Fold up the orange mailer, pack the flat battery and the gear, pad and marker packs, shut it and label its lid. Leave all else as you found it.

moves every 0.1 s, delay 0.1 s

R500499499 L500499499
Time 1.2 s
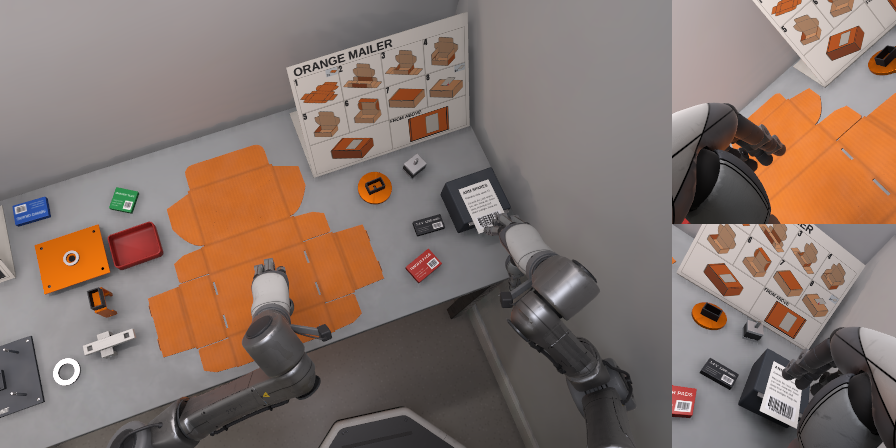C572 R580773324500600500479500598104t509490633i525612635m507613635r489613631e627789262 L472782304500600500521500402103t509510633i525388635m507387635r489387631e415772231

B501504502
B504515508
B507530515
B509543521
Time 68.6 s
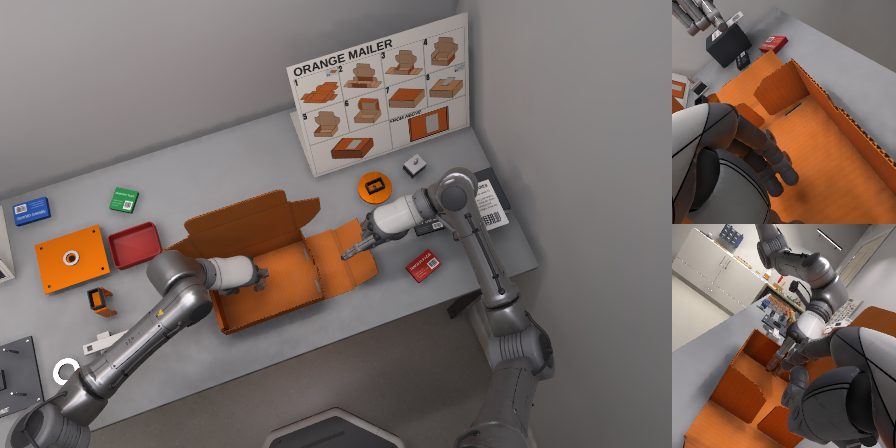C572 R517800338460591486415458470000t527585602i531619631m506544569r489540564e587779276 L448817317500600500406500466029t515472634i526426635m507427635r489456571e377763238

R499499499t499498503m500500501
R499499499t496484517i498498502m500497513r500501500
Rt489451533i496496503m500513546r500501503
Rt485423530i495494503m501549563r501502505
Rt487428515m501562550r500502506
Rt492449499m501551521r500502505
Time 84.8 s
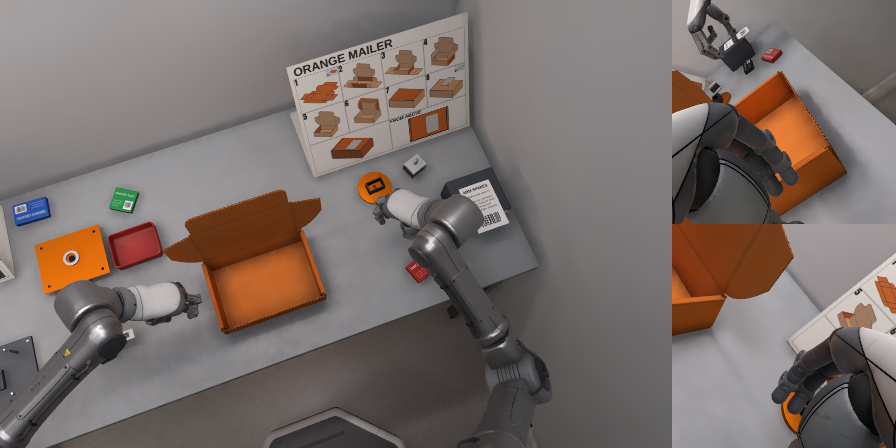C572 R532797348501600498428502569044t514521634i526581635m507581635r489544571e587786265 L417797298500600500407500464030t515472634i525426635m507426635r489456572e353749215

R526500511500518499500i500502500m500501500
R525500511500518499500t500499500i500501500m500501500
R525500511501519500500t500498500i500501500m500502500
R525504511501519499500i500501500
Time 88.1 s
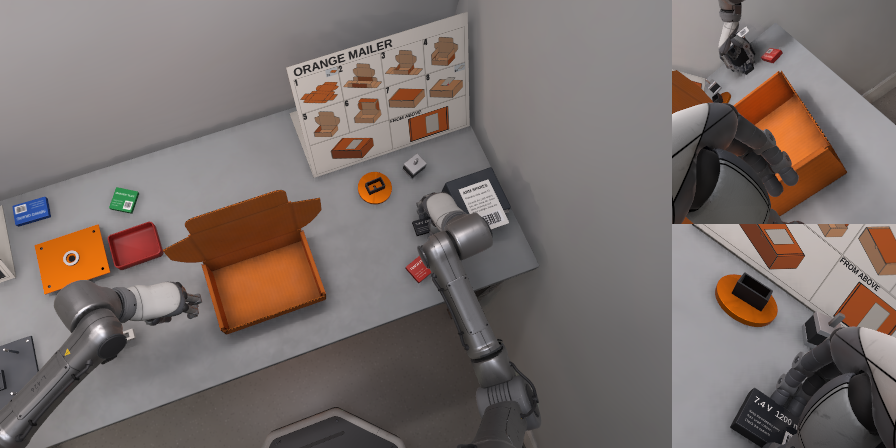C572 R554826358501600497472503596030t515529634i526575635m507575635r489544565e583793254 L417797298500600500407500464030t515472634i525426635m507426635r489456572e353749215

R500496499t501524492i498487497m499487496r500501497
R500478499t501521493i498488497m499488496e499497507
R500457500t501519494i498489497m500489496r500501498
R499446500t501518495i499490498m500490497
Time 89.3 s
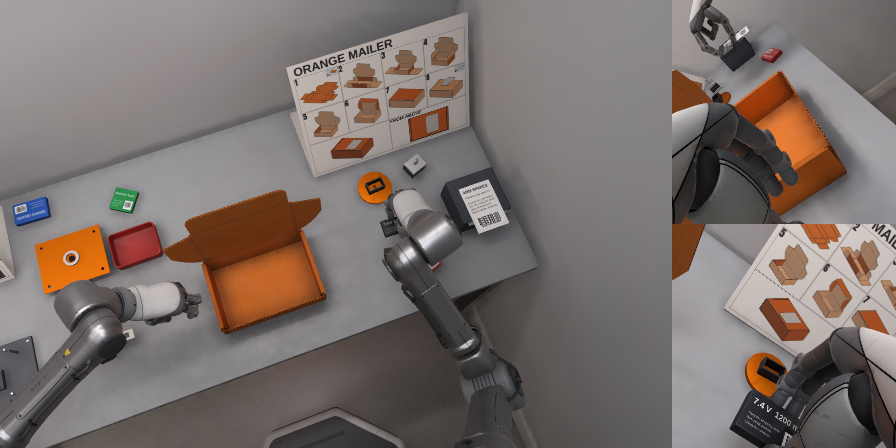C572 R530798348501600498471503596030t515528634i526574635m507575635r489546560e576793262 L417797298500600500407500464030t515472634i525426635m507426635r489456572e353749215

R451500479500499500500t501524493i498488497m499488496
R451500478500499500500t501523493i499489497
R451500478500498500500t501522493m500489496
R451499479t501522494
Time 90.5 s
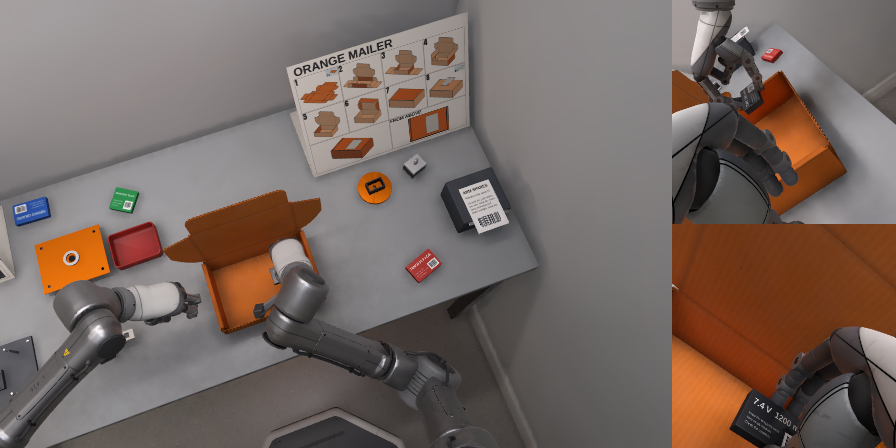C572 R471808323502600497466503594031t515528634i525574635m507575635r489546560e546798263 L417797298500600500407500464030t515472634i525426635m507426635r489456572e353749215

R499549499t501525492i499488497
R503536500t501525492m499487495
R503519500t501525492
R502509499t501525492
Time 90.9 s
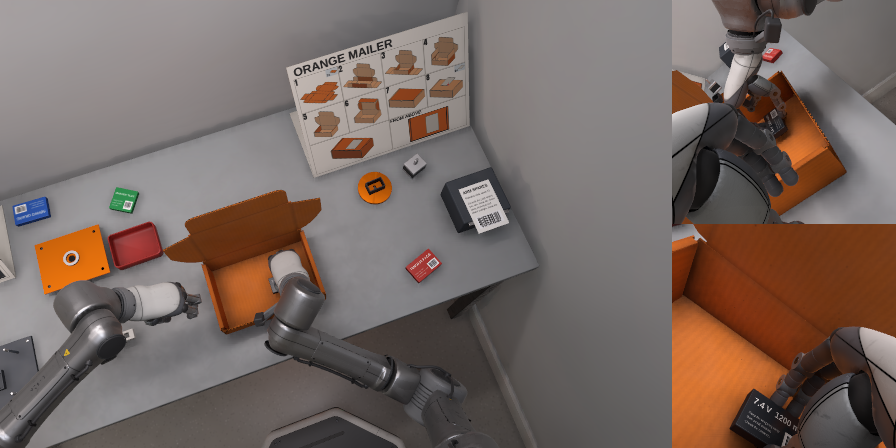C572 R470822323501600497466503594031t515528634i526574635m507575635r489546560e549800257 L417797298500600500407500464030t515472634i525426635m507426635r489456572e353749215

R502507499t501525492
R502504500t501525492
Rt501525492
Rt501525492
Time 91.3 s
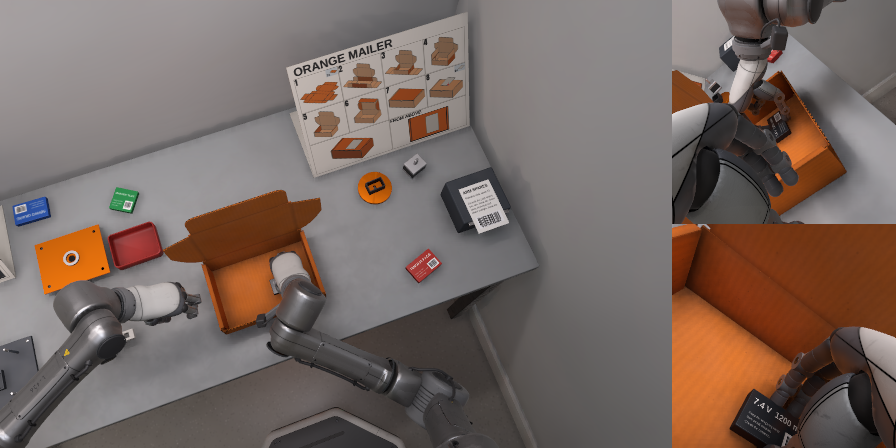C572 R470825323501600497466503594031t515528634i526574635m506574635r489546560e550800256 L417797298500600500407500464030t515472634i525426635m507426635r489456572e353749215

R501500499t501525492
Rt501519495i499491498m500490497
Rt500507498i500497499m500497499
Rt500499500i500501500m500501500
hold
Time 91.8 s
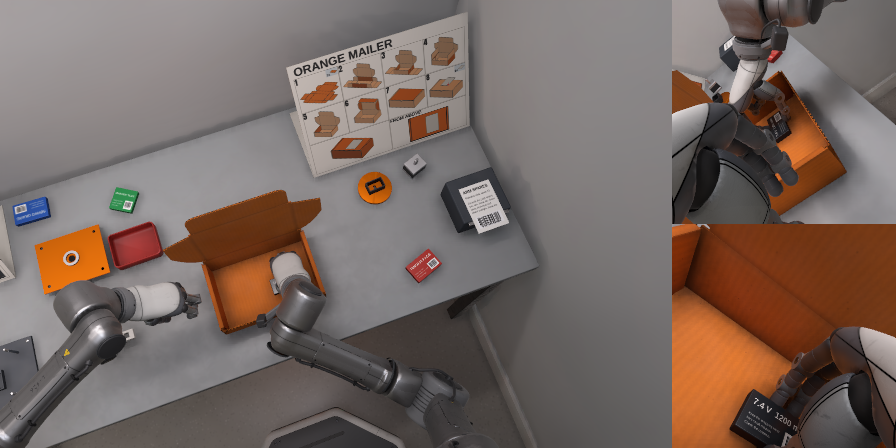C572 R470825323501600497466503594031t515527634i526575635m507575635r489546560e550800256 L417797298500600500407500464030t515472634i525426635m507426635r489456572e353749215

Ri500501500m500501500
Rt500499500i500501500
Rt500498500i500503500m500503500
Rt499493500i500507500m500507500r500499503
Ri500509500m500508500r500498506
Ri499508500r500497507
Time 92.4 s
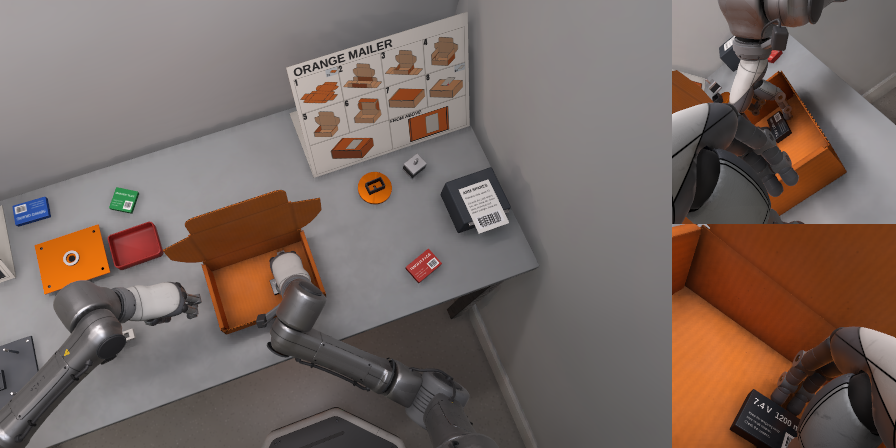C572 R470825323501600497466503594043t514522634i526580635m507581635r489545562e550800256 L417797298500600500407500464030t515472634i525426635m507426635r489456572e353749215

Ri499505500m500504500r500498507
hold
R501496500r500500503 L499499499500499500500
R501477500m500500501 L490497496500493500500
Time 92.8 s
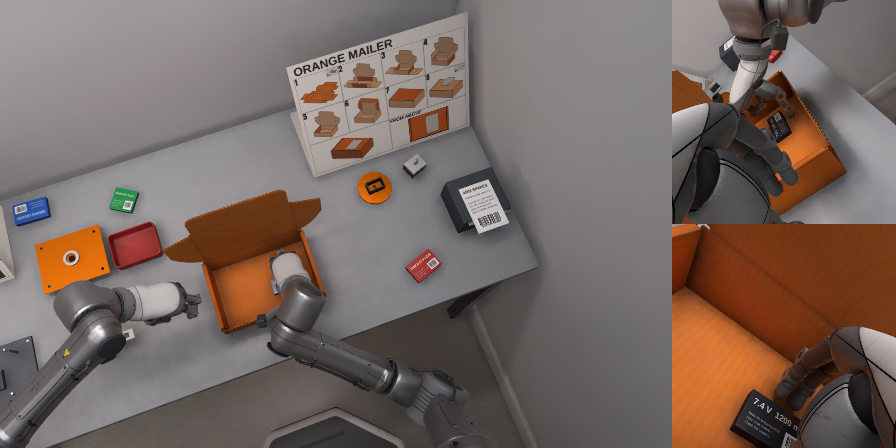C572 R470825323501600497466503594051t513519634i525586635m507585635r489543570e550800256 L417797298500600500407500464030t515472634i525426635m507426635r489456572e353749215

R500455499i500497500m500498500e490493518 L481496493500486500500
R500444499m500497500e486490524 L475495491501482500500
R502443500500499499500i501496500r500500501 L474495491501481500500
R508448502500495499500 L475495492500482500500
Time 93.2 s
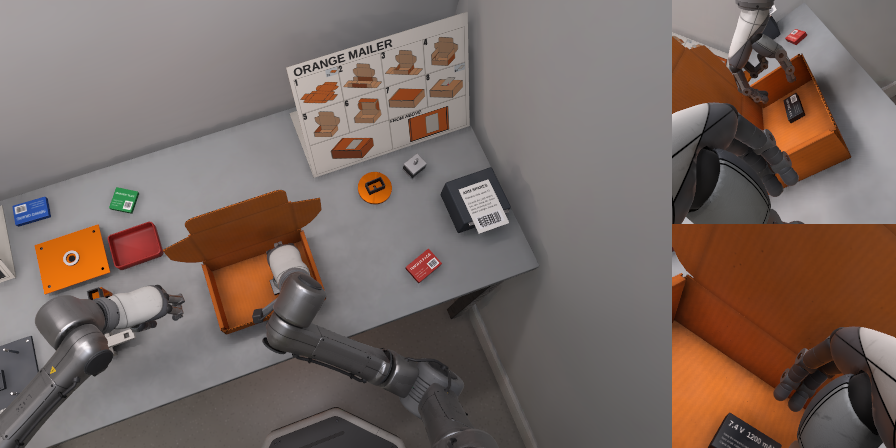C572 R470804323501600498466502594049t513518634i525584635m507583635r489543571e546797263 L407795295500600500418500443030t515472634i525426635m507426635r489456572e348747204

R516455505500491500500 L476496492500482500500
R525470507500486500500 L476496492500482501500
R530486508500482500500 L475495492500482501500
R532495509500481500500 L476495491500482501500
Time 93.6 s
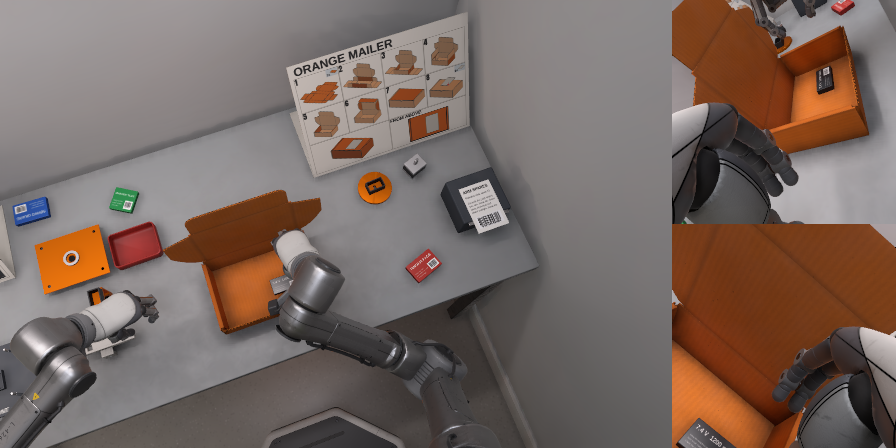C572 R477792325501600498452502588048t513518634i526582635m507583635r489543572e548794269 L398794293500600500433500426030t515472634i525426635m507426635r489456572e346746196

R533498510500481501500 L475495492500481500500
R533499510500481501500 L475496492500482500500
R532499509501481501500 L476496492500483501500
R532499509501481501500 L481496493500486501500
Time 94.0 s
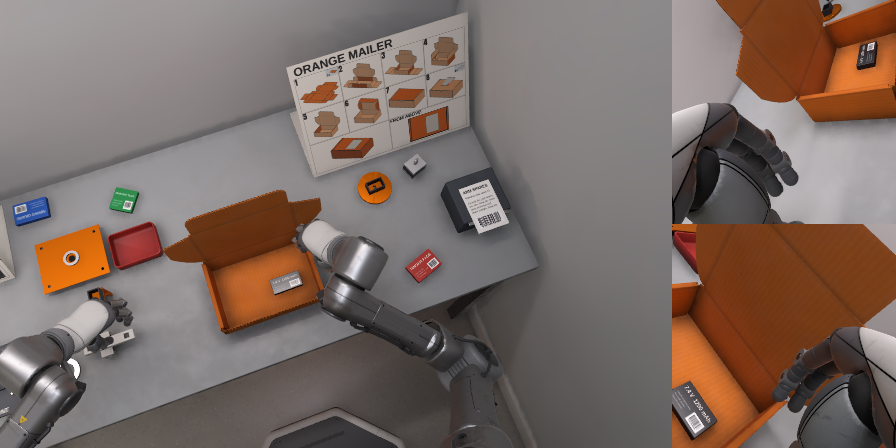C572 R490791329501600499429502570048t513518634i526582635m507583635r489543572e565791271 L387792289500600500455500411030t515472634i525426635m507426635r489456572e345744186

R532499509500482501500 L487497495500490501500
R526500508500486501500 L494498497500495501500
R518500505500490500500
R509500502500495500500 L501500500500500500500
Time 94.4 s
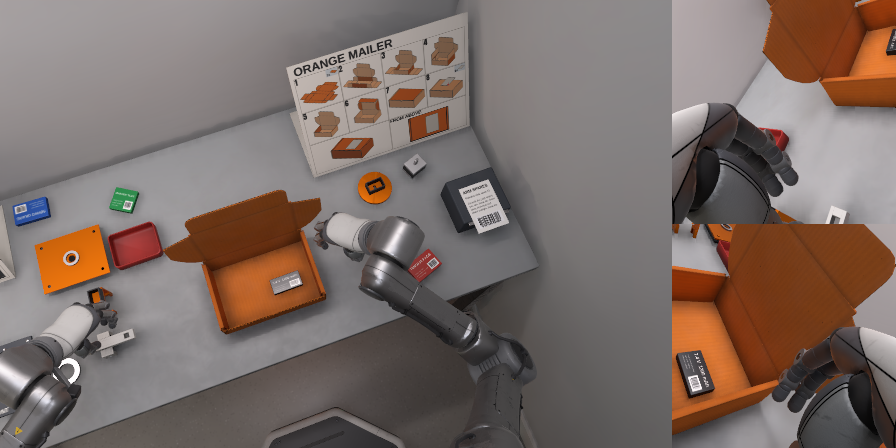C572 R502791333500600500414500552048t513518634i526582635m507583635r489543572e579786272 L382791288500600500467500406030t515472634i525426635m507426635r489456572e344743181

hold
L500499499
hold
R501499499
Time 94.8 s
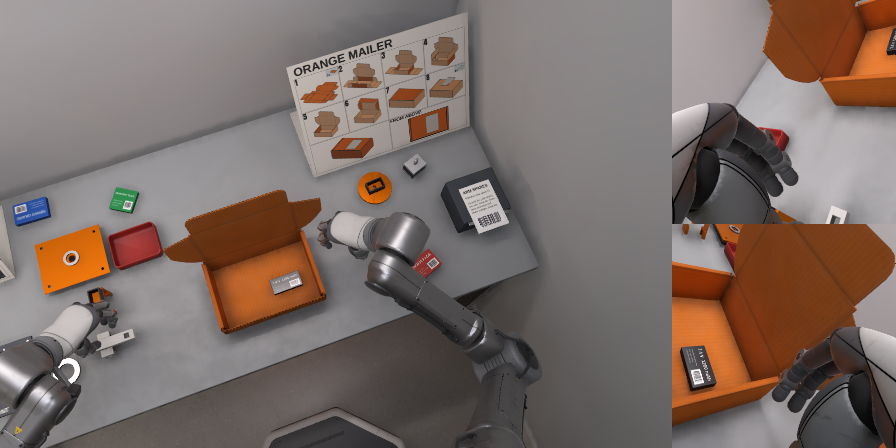C572 R503791333500600500413500549048t513518634i526582635m507583635r489543572e582784272 L381791288500600500467500406030t515472634i525426635m507426635r489456572e344744181

hold
R502499500 L502499499
hold
L502499499
hold
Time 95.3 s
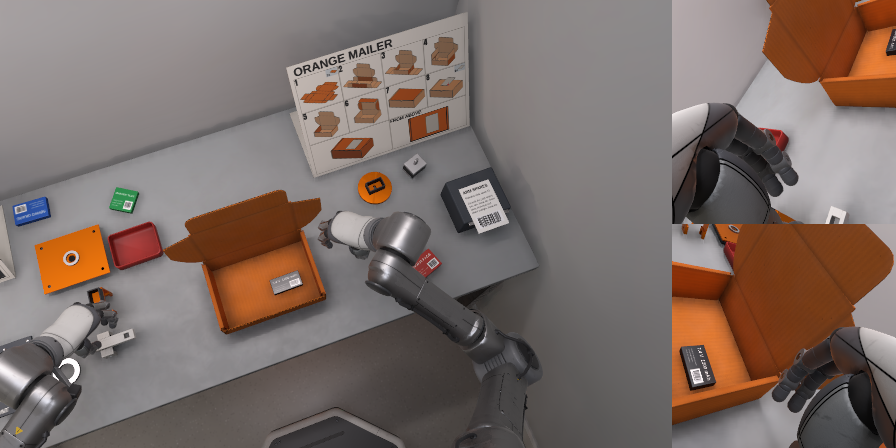C572 R503791334500600500413500549048t513518634i526582635m507583635r489543572e582784272 L382791288500600500467500406030t515472634i525426635m507426635r489456572e344744181

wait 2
B501502496
B506509484
B512519467
R499500500 B519528451
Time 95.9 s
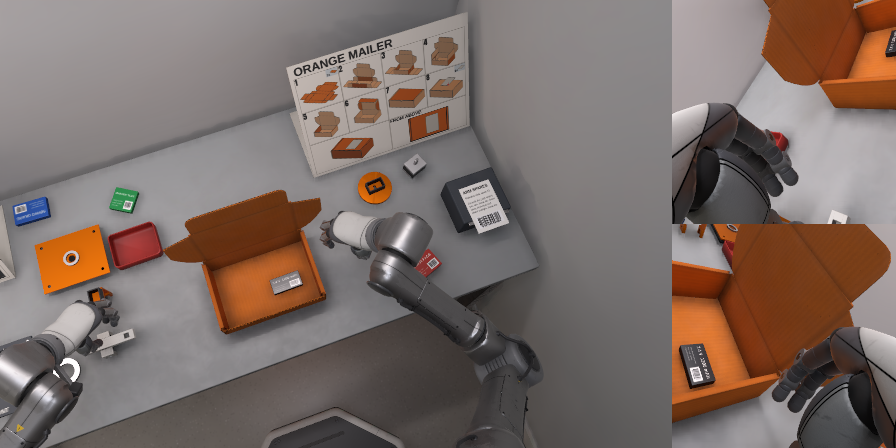C572 R506791334500600500415500552048t513518634i526582635m507583635r489543572e582784269 L383791291499600500464500407030t515472634i525426635m507426635r489456572e340744189

L497502501 B523534440
B526538433
B527538432
B525536436
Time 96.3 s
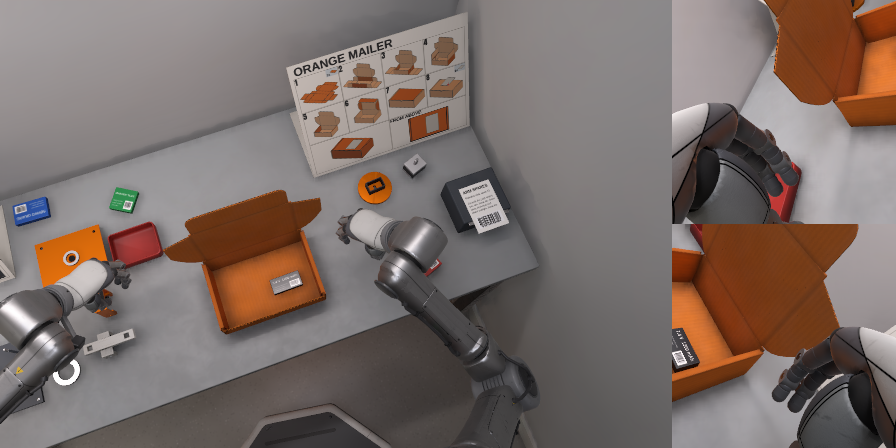C572 R513791335500600500424500565048t513518634i526582635m507583635r489543572e579784260 L385792312500600500450500413030t515472634i525426635m507426635r489456572e329744214

B521530445
B515523459
B509514476
hold
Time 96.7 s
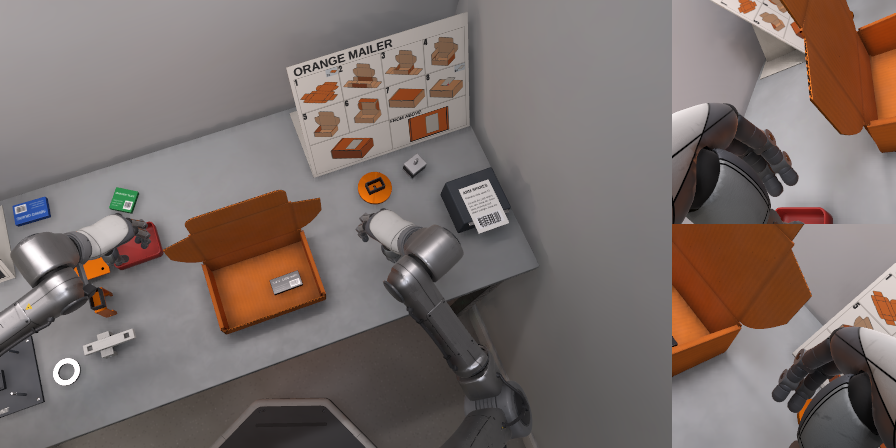C572 R522791335501600500435500576048t513518634i526582635m507583635r489543572e576784250 L392792333500600500437500423030t515472634i525426635m507426635r489456572e321744245

hold
hold
hold
hold
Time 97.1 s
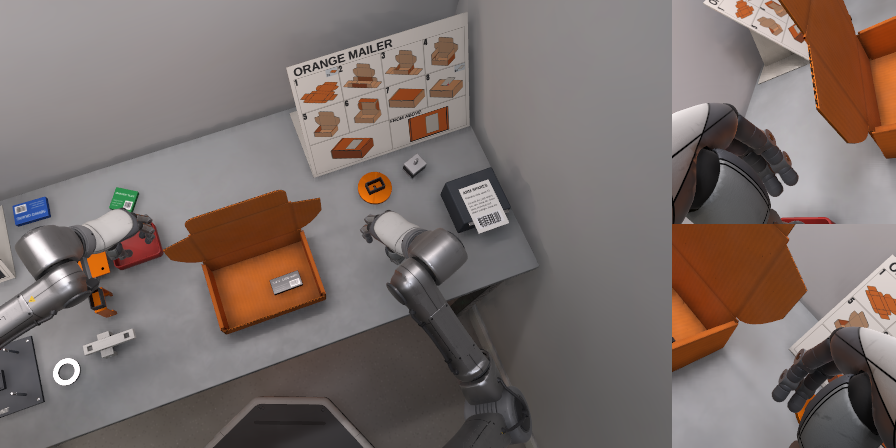C572 R523791334500600500436500577048t513518634i526582635m507583635r489543572e575784249 L394791334500600500435500424030t515472634i525426635m507426635r489456572e321744248

hold
hold
hold
L505502485500492500500t500502500i500499500m500498500
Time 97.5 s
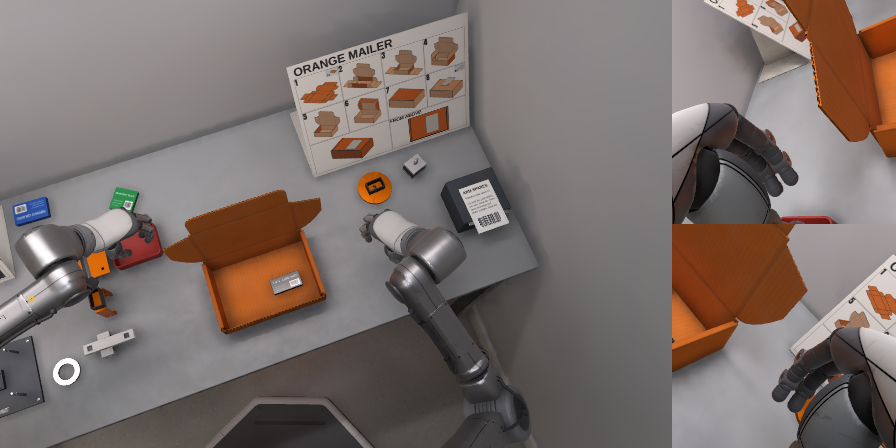C572 R523791334500600500436500577048t513518634i526582635m507583635r489543572e575784249 L393792334500600500435500424030t515472634i525426635m507426635r489456572e321744248

L509505471500484500500i500498500
L510506464500481500500t499504500i500496500m500496500
L510505465500481500500t500501500i500499500m500499500
L511506465499480501500t499504500i500496500m500496500
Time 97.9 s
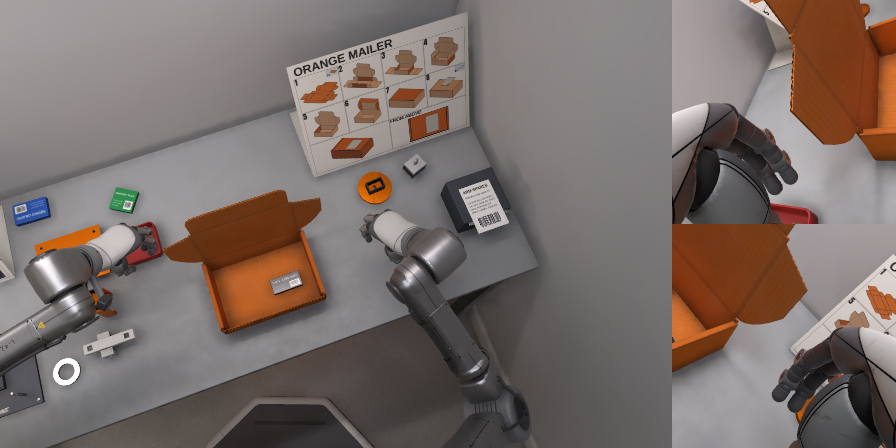C572 R523791334500600500436500577048t513518634i526582635m507583635r489543572e575784249 L396793323500600500453500412036t514475634i525423635m507423635r489456572e322753238

L511506467499481501500t500501500i500499500m500499500
L508504476499486500500t499505500i500496500m500496500
L504502485500492500500t499505500i500496500m500496500
L506499493501496501500m500496500e518528494
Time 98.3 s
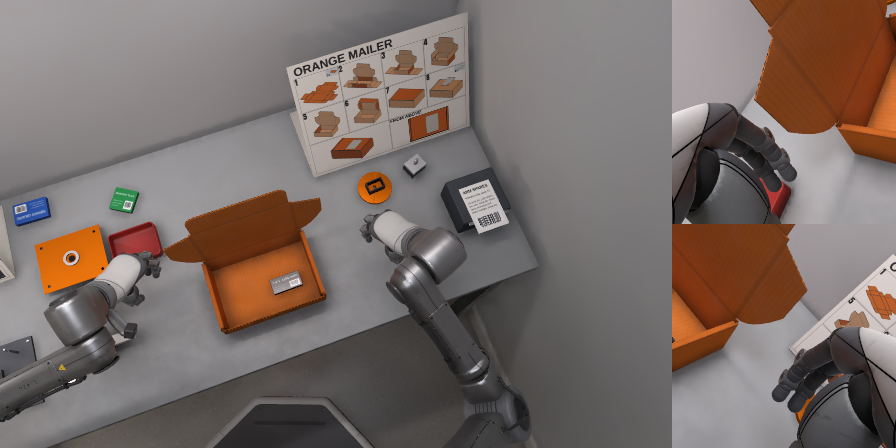C572 R523791334500600500436500577048t513518634i526582635m507583635r489543572e575784249 L400796312500600499475499403042t514478634i525420635m507420635r489456572e326762233

L509497498502497501500e551566486
L503500494500495500500e586591473
L498502489499494501500e602584471
L499502488499494501500e602562480
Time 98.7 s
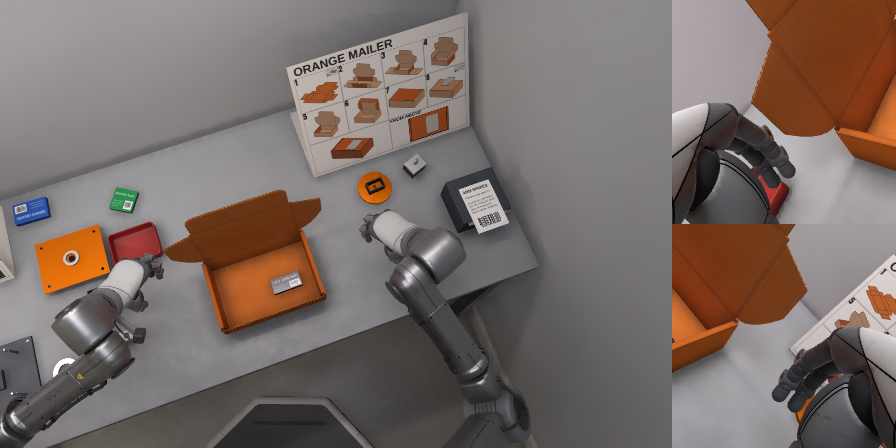C572 R523791334500600500436500577048t513518634i526582635m507583635r489543572e575784249 L402795311501600501480501402048t513482634i525417635m507417635r489456572e344784226

L499503489499494501500i500499500m500499500e595542490
L489505494498490502500t500502500i500498500m500498500e562522495
L477505502498487502500t500501500i500499500m500499500e524507501
L465503516499488501500t500502500i500498500m500498500
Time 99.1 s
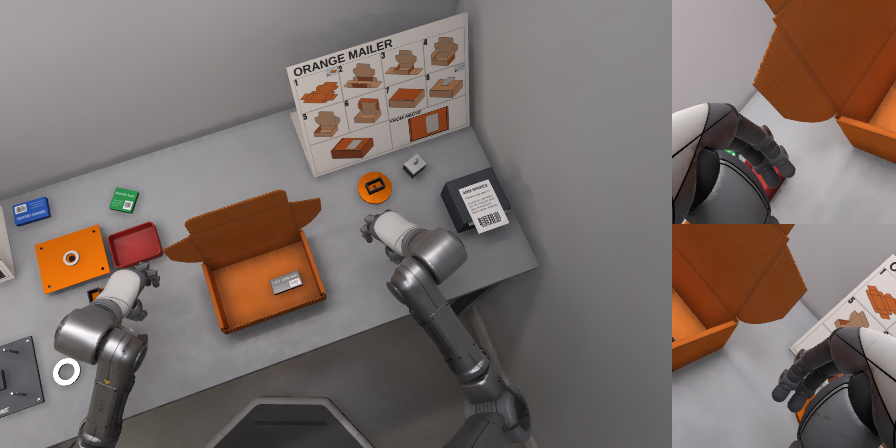C572 R524791334500600500436500577048t513518634i526582635m507583635r489543572e575784249 L399797307501600499493499400050t513483634i525416635m507416635r489456572e381803220

L457501528500491501500m500499500
L454499533500493501500t500502500i500497500m500498500
L455499534500493501500i500499500m500499500
L455499534500493501500t500502500i500498500m500498500
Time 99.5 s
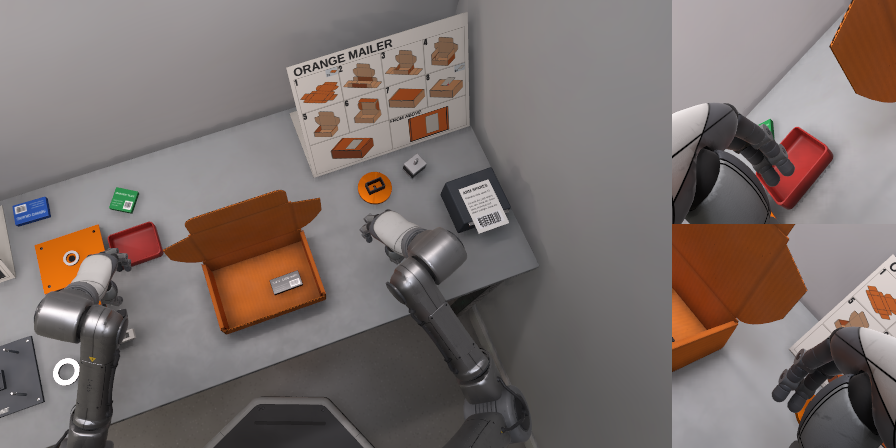C572 R523791334500600500436500577048t513518634i526582635m507583635r489543572e575784249 L381798319501600498506498400054t513484634i525414635m507414635r489456572e374800229

L454498534501493501500
L454498534501493501500t500502500i500498500m500498500
L454499534501494501500
L455499534501494500500t500502500i500498500m500498500
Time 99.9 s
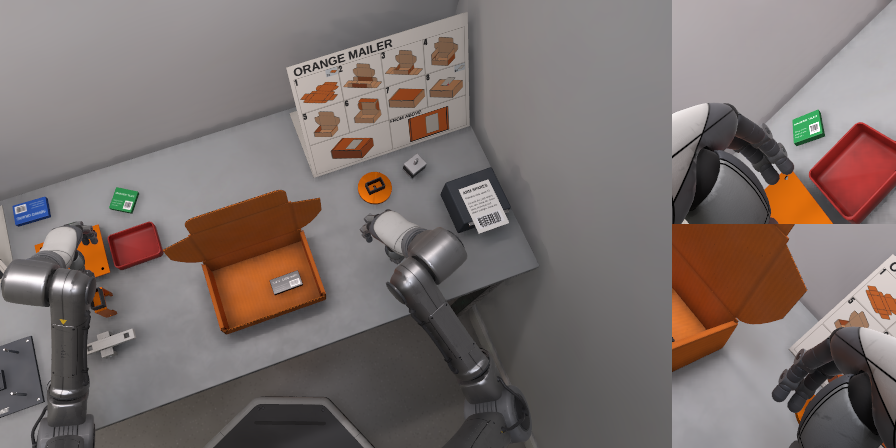C572 R523791334500600500436500577048t513518634i526582635m507583635r489543572e575784249 L362798333501600497516497401057t513486634i525412635m507412635r489456572e366795240

L455498533501493501500
L455498533501493501500t500502500
L455499534501493501500i500499500m500499500
L454498534502493501500i500499500m500499500
